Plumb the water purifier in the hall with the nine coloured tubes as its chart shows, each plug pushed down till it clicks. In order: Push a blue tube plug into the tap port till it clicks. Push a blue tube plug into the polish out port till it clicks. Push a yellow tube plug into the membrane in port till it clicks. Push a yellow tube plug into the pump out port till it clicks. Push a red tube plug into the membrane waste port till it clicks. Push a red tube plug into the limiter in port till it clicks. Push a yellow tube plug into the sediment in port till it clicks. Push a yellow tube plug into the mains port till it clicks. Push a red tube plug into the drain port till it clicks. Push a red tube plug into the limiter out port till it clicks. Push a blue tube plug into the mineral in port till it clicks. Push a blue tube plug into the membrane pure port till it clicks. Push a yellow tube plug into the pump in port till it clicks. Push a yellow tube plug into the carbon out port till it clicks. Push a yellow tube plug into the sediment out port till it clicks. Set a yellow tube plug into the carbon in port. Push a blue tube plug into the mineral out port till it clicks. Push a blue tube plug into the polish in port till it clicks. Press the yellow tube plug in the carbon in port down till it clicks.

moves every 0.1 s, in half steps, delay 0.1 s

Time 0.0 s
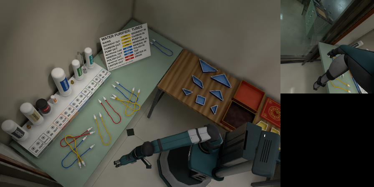C563 R517839302500600499403500476096t515488623i521606624m504606625e629778335

hold
R517506529497506503500
R541516571494518508500
R560520601491524511500
R566522608491528511500
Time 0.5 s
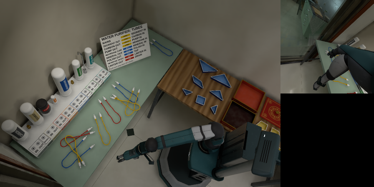C563 R522842312496600496401496485096t515488623i521606624m504606625e635775338

R564524608491528511500
R563524611493530510500
R564524613493530510500
R564524613493532510500
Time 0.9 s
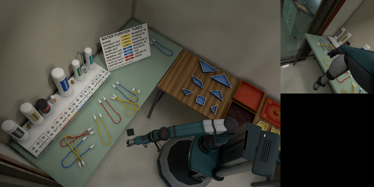C563 R536847334486599491401487507096t515488623i521606624m504606625e653770344

R550518586496524507500
R523508543499512504500
hold
hold
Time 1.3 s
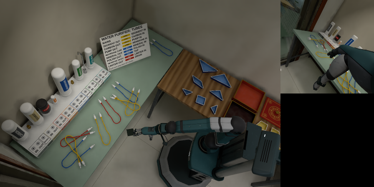C563 R544849347479597490404481521096t515488623i521606624m504606625e664769345

R499500504
hold
hold
R499500502
hold
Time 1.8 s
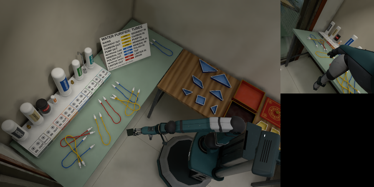C563 R543850347479597491404482521096t515488623i521606624m504606625e663769345

R501500502
hold
hold
B501500501
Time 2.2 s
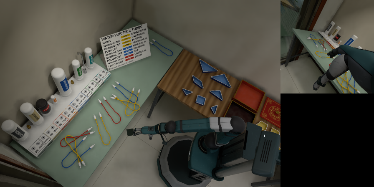C563 R543850348480597491404482521096t515488623i521606624m504606625e663769345

B507500506
B519500516
B532501528
R496502499 B543501538
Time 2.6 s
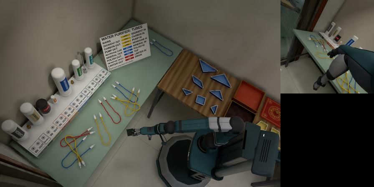C563 R541849346479597490404481519096t515488623i521606624m504606625e660769346

B552502546
B559503552
R498502499 B563503556
B565503555
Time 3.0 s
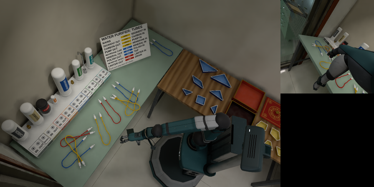C563 R520849334481597488402482506096t515488623i521606624m504606625e639769349

B564503555
B560503553
B553503547
B545502538
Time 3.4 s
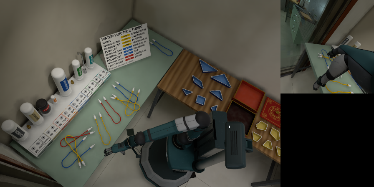C563 R497850315484597485402482490096t515488623i521606624m504606625e612769350

B534501527
R501498502 B522501518
hold
R502498501 B502501497
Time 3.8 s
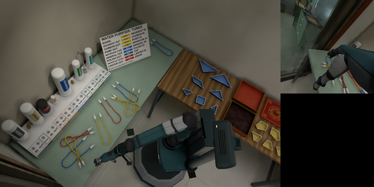C563 R485850303485597483404482481096t515488623i521606624m504606625e597769348

B501501488
B502500479
R498502501 B503500471
R501500502 B504500463
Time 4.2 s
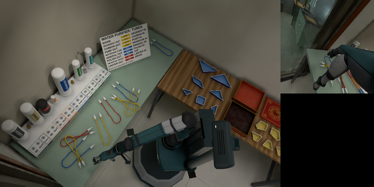C563 R483850307484597484403482484096t515488623i521606624m504606625e596769349

B505500455
B506500448
R501498502 B506500441
B507500435
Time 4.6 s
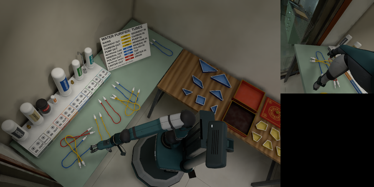C563 R477850324482597486402482496096t515488623i521606624m504606625e594769351

R501500502 B508500430
B509500426
B509500421
B509500417
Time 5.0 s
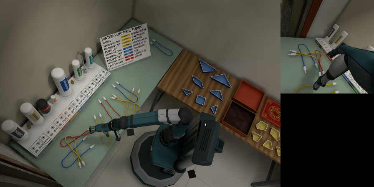C563 R471850353480597490403482516096t515488623i521606624m504606625e591769356

B510500416
R501500502 B510500414
B510500413
B510500413
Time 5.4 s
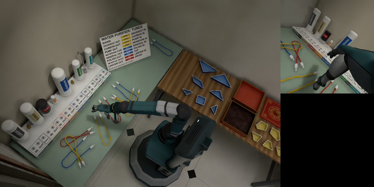C563 R472850388478597495410482539096t515488623i521606624m504606625e589769361

R500498500500500500500 B510500415
B509500417
B509500421
B509500425
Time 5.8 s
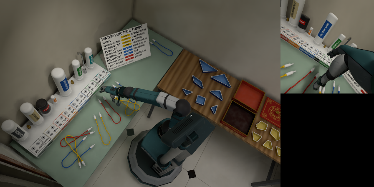C563 R484850426478597501424482562096t515488623i521606624m504606625e589769369

B508500430
B508500436
R502500499 B507500443
B506500449
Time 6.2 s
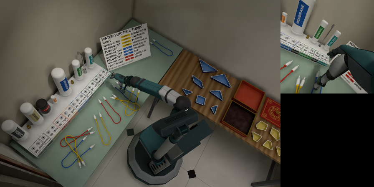C563 R496849448478597505436482575096t515488623i521606624m504606625e590769372

R500500500 B505500456
B505500465
B504500474
R500500500 B502500483
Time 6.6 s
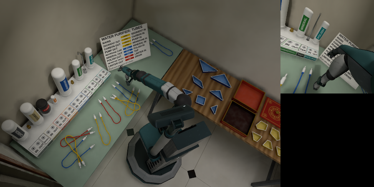C563 R508850462479597508446482582096t515488623i521606624m504606625e591769376

R499500496 B501500491
hold
R500500500
hold
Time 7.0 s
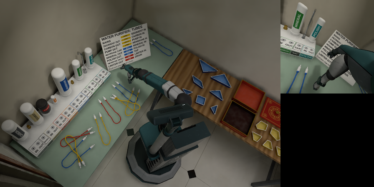C563 R511850466479597509449482584096t515488623i521606624m504606625e591769376

hold
B500500500
Rm500498500
Ri498500500m500481499
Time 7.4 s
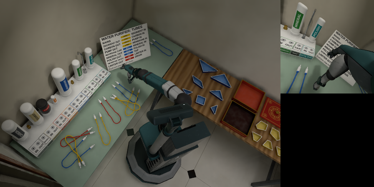C563 R511850466479597509449482584096t515488623i521606624m504606625e591769376

Ri496500500m500456485
Ri495500500m501445462
Rm502458456
Ri498500500m502481468
